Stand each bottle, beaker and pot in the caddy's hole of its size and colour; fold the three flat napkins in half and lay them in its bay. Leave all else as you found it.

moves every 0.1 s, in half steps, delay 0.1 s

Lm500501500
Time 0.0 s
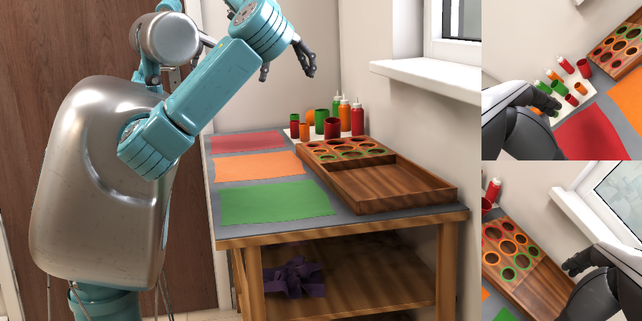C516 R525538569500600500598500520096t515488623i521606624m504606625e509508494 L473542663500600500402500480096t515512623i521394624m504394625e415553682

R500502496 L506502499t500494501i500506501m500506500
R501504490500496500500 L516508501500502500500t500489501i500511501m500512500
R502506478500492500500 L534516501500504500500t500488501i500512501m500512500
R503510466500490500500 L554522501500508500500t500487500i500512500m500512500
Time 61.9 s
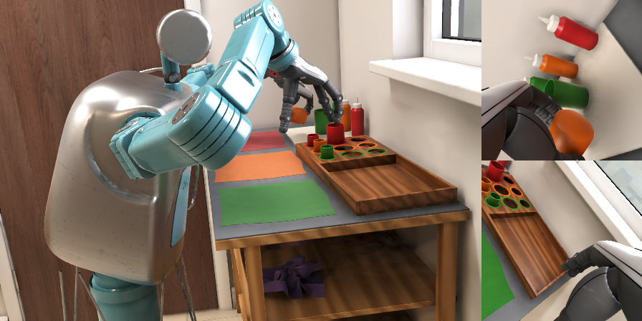C516 R529554503500600500589500546096t515488623i521606624m504606625e486537429 L542589675478590537414500449045t515484624i521425625m504424625e469544685

L523544460498496498500
L518538472
L511524483
L505510492
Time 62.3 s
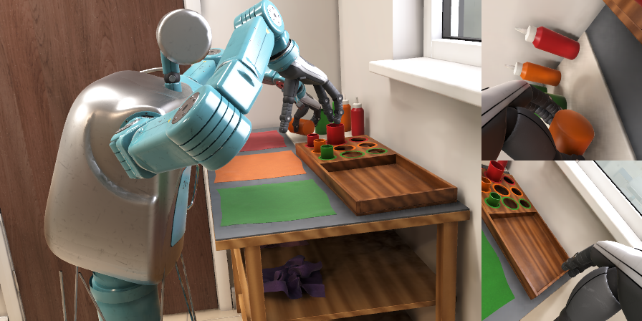C516 R529554503500600500589500546096t515488623i521606624m504606625e485537429 L545596669478591536415500448045t515484624i521425625m504424625e477538681

hold
hold
hold
Le500494498
Le501476492
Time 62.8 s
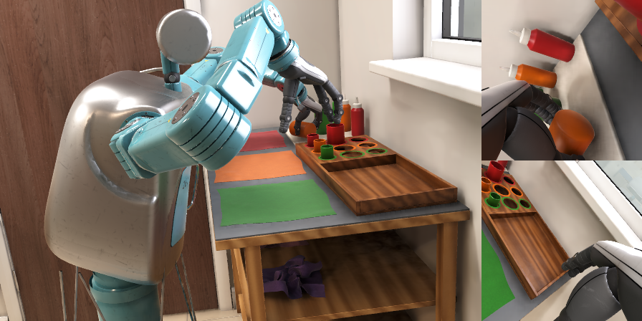C516 R529554504500600500589500546096t515488623i521606624m504606625e485537429 L545597668478591536415500448045t515484624i521425625m504424625e477538681

Le503454484
Le502446480
Le504444476
Le507442469
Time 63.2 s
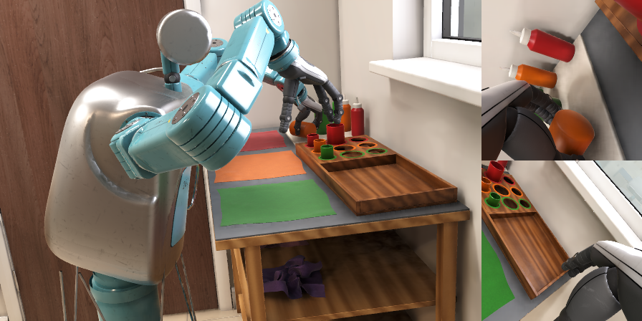C516 R529554503500600500589500546096t515488623i521606624m504606625e485537429 L545597668478591536415500448045t515484624i521425625m504424625e477528677

L500500500e509438463
Le507450467
hold
hold
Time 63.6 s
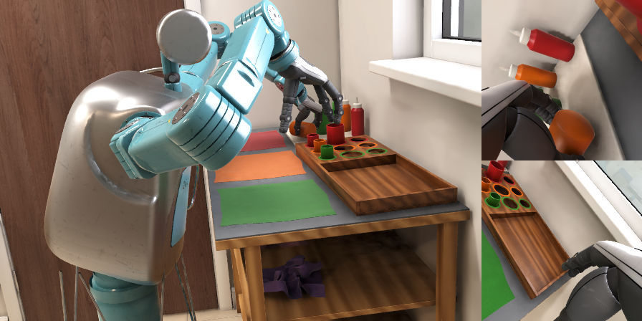C516 R529554503500600500589500546096t515488623i521606624m504606625e486537429 L545597668478591536415500448045t515484624i521425625m504424625e479518671

hold
L500500500
hold
L500504500
L500508500502500502500
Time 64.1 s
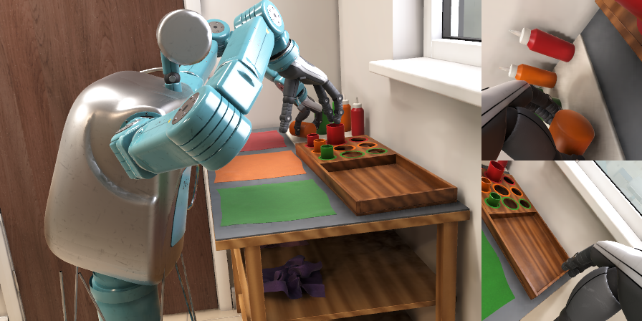C516 R529554504500600500589500546096t515488623i521606624m504606625e486537429 L545597668478591536415500448045t515484624i521425625m504424625e479518671

L500510500
L500508500502500502500
L500508500
L502508498502500502500
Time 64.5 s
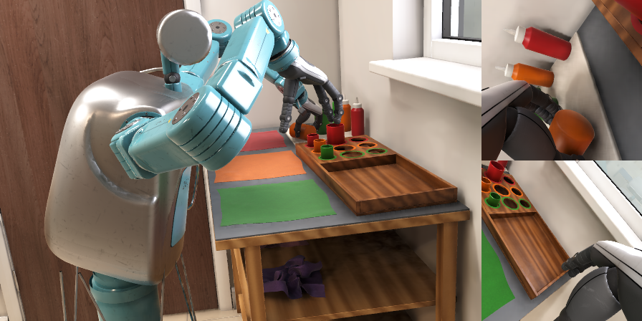C516 R529554504500600500589500546096t515488623i521606624m504606625e486537429 L545599668477590537415500448045t515484624i521425625m504424625e480518671

L502508498
L500504500
L500500500
hold
hold
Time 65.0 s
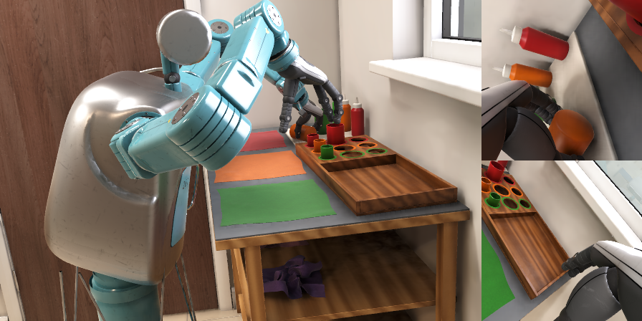C516 R529554503500600500589500546096t515488623i521606624m504606625e486537429 L546600668477590538415500448045t515484624i521425625m504423625e482518670

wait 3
Lt501484498i500511498m500507499
L498500502t500493499i500504499m500503499
Lt500501500i500499500m500499500
Lt500501500
Lt500501500i500498500m500498500
Lt500502500i500498500m500498500
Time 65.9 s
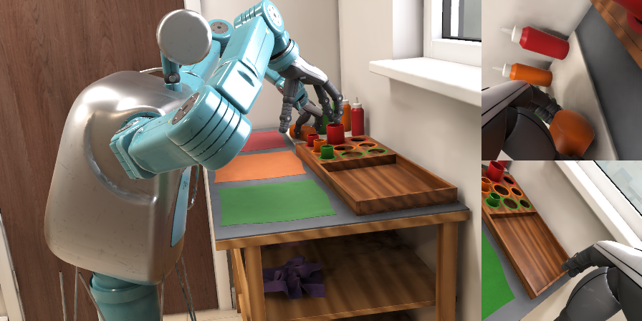C516 R529554503500600500589500546096t515488623i521606624m504606625e486537429 L545600668477590537415499448049t514487624i521424625m504422625e481518670

Lt500504500i500495500m500495500
Lt500507500i500491500m500493500
Lt501505500m500494500
hold
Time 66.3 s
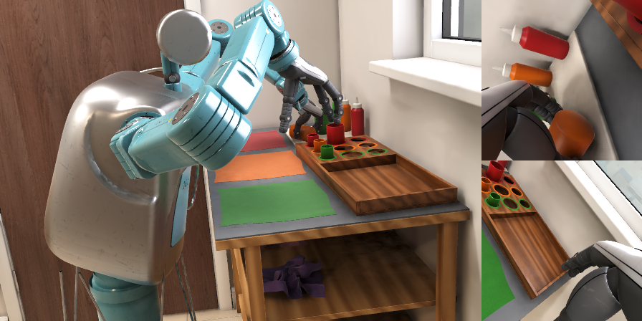C516 R529554503500600500589500546096t515488623i521606624m504606625e486537429 L545600668476590538415499448060t514491624i521417626m504416625e481518670

hold
hold
hold
hold
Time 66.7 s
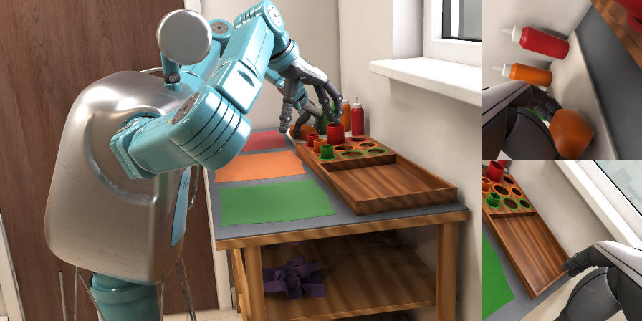C516 R529554503500600500589500546096t515488623i521606624m504606625e486537429 L545600668477590538415499448064t515493624i521414625m504414625e481518670

L500500500498500496500
L498500502492500495500
L497498506483500491500
L495498510479500486500
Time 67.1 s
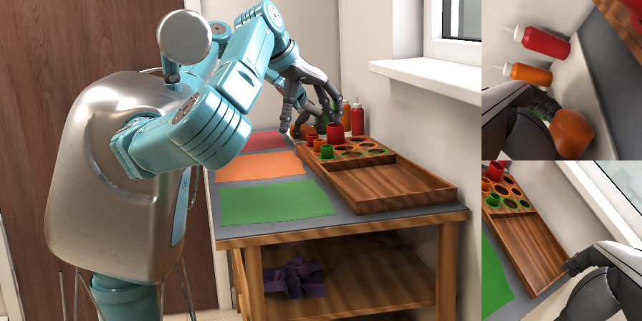C516 R529554503500600500589500546096t515488623i521606624m504606625e486537429 L545599668480593532415500448064t515493624i521414625m504414625e477521674

L493498513475500484500
L491498511473500484500
L493498511472500482500
L495500508474502482500
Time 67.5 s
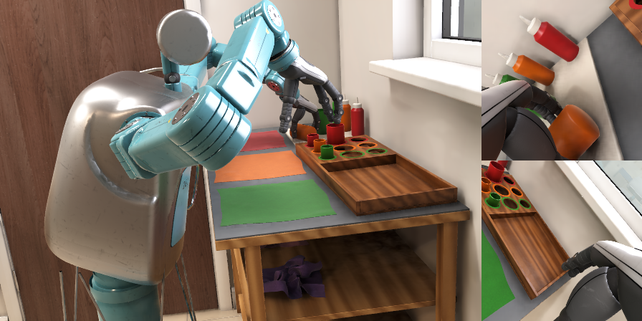C516 R529554504500600500589500547096t515488623i521606624m504606625e485537429 L544599670494599510415500448064t515493624i521414625m504414625e463531682

L495500508474502482500
L493500511473500484500
L493498513473500484500
L493498513473500484500
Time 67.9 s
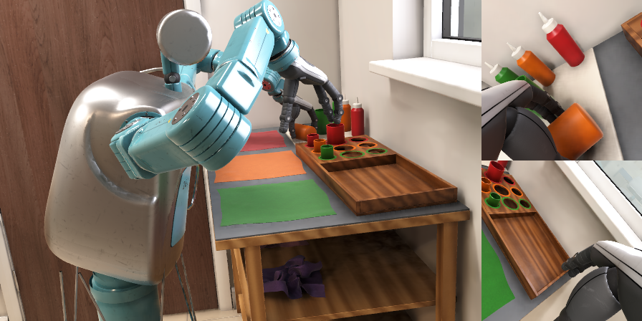C516 R529554503500600500589500546096t515488623i521606624m504606625e485537429 L543599671504600493414500449064t515493624i521414625m504414625e453531683

L493500511473500484500
L493500511475498484500
L495500508483498487500
L497500506489500493500
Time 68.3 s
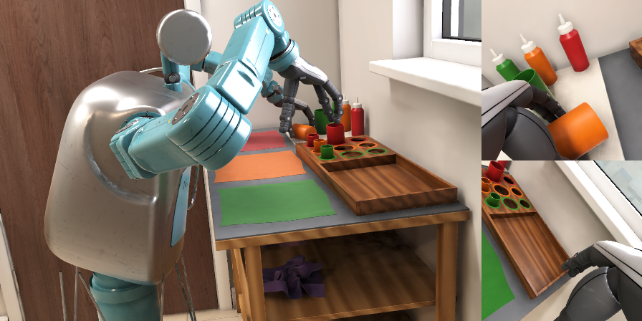C516 R529554504500600500589500546096t515488623i521606624m504606625e486537429 L542599673515596476415500448064t515493624i521414625m504414625e446529682

hold
L500500502498500498500
hold
hold
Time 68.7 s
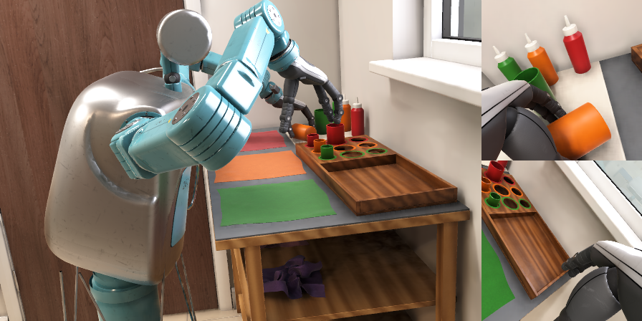C516 R529554503500600500589500546096t515488623i521606624m504606625e486537429 L542599673517595473414501448064t515493624i521414625m504414625e445529682

hold
L498500500498500498500
L498500502492500497500
L496502504483500493500
L495502508479500488500
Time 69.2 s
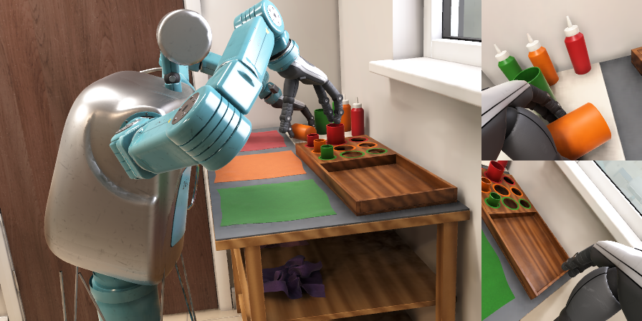C516 R529554503500600500589500546096t515488623i521606624m504606625e485537429 L542599673519593468414500449064t515493624i521414625m504414625e444529682

L493500511475500484500
L493500511473500484500
L493502513473500484500
L493502511475500484500
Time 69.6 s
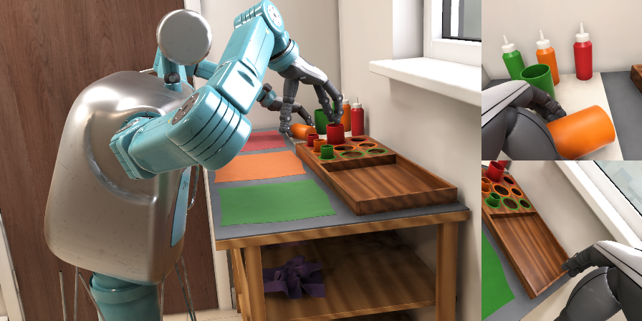C516 R529554503500600500589500546096t515488623i521606624m504606625e486537429 L541599675529582451414500448064t515493624i521414625m504414625e438536683

L495502508475500484500
L495502507477500486500
L496502504481500490500
L498502502487500493500
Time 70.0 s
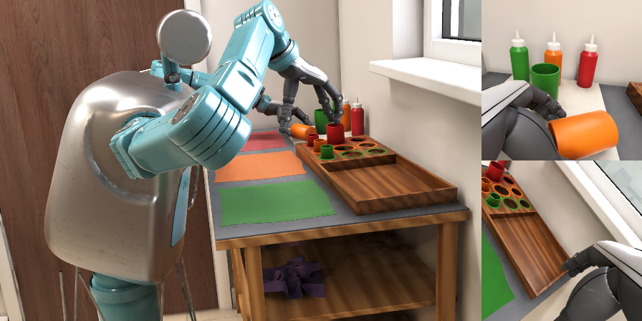C516 R529554504500600500589500546096t515488623i521606624m504606625e486537429 L540599676538568437414500448064t515493624i521414625m504414625e432547684

hold
hold
hold
Lt500493500i500505500m500505500
hold
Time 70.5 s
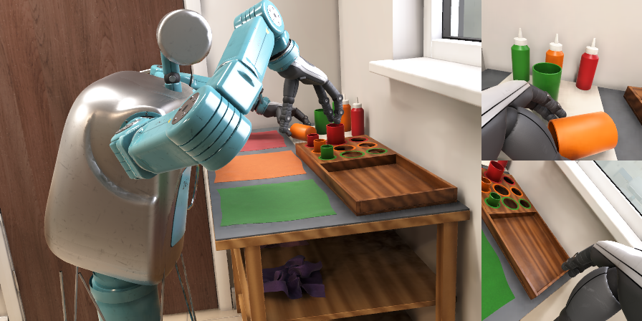C516 R529554503500600500589500546096t515488623i521606624m504606625e485537429 L540599676538567437414500448059t515490624i521416625m504416625e432549684

Li500505500m500505500
Lt500495500i500505500m500505500
Li500505500m500505500
Lt500496500i500505500m500505500
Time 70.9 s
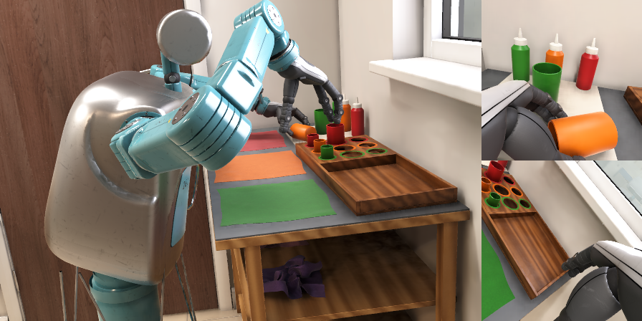C516 R529554503500600500589500546096t515488623i521606624m504606625e486537429 L540599676538567437414500448049t515485624i521421625m504422625e432549684

Lt500501500i501500500m500505500
Lt500493499i500504499m500502499
Lt501484498i500509499m500503499
Lt501477496i499513498m500505498
Lt501479496
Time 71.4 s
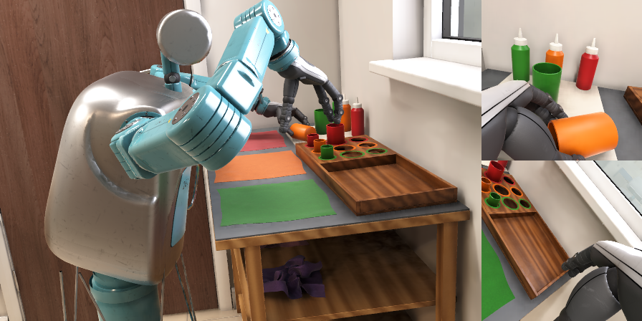C516 R529554503500600500589500546096t515488623i521606624m504606625e486537429 L540599676538567437414500448045t515483624i521423625m504423625e432549684

Lt501479496i499515497m500508498
hold
hold
L500490500502502502500
L500476500504504504500
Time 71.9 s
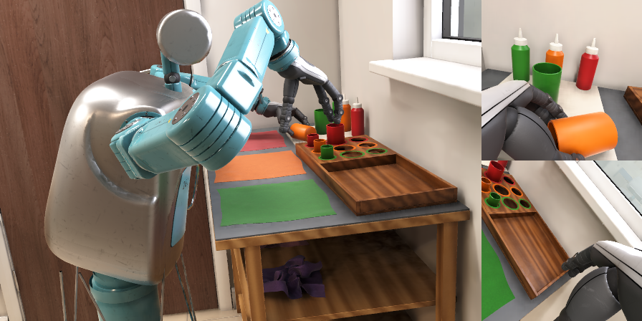C516 R529554504500600500589500546096t515488623i521606624m504606625e486537429 L540598676538568437414500449045t515483624i521423625m503424625e432548684

L500454500510506505500
L502438496515508507500
L503440488519512506500
L504454482523516506500
